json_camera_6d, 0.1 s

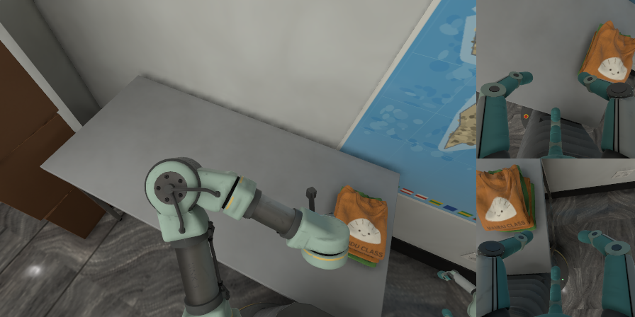R 528 330 589, 12 17 98, 49 85 -21, 81, tips 0 -49 147, 42 24 146, -42 24 147. L 184 189 667, 13 18 98, 87 -50 -2, 81, tips 0 48 147, 42 -24 146, -42 -24 147. Base. Camera 888, 3 -53 -85
{"right": {"position": [0.528, 0.330, 0.589], "rotation": [0.866, -0.500, -0.021, 0.485, 0.849, -0.209], "gripper": 0.081, "thumb": [0.000, -0.049, 0.147], "index": [0.042, 0.024, 0.146], "middle": [-0.042, 0.024, 0.147]}, "left": {"position": [0.184, 0.189, 0.667], "rotation": [-0.481, -0.849, 0.218, 0.867, -0.498, -0.023], "gripper": 0.081, "thumb": [0.000, 0.048, 0.147], "index": [0.042, -0.024, 0.146], "middle": [-0.042, -0.024, 0.147]}, "base": [0.000, 0.000, 0.000]}

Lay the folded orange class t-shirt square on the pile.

{"done": true}
